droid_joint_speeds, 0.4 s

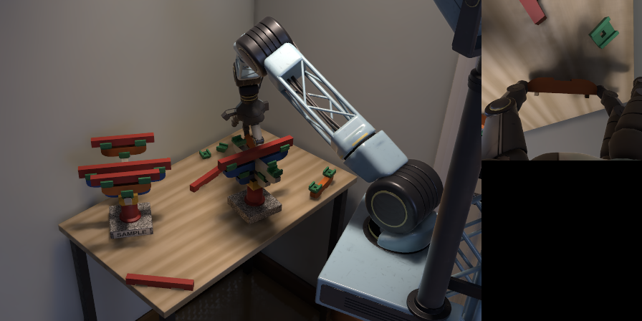R joints 16 60 -35 81 31 50 -11, 671 -493 58, -7 -8 -99, 70 -72 1, 128, tips 0 -76 180, 30 125 156, 0 75 179, -30 125 157. Torso joints 470. Camera -102 1185 1226, 36 -74 -56, -89 -45 1

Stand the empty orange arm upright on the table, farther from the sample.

[-0.46, 0.40, -0.51, -0.21, -0.47, 0.26, 0.63, 0.26, 0.000, 0.000, 0.000, 0.000, 0.000, 0.000, 0.000, 0.000, 0.000, 0.000, 0.000, 0.000, 0.000]
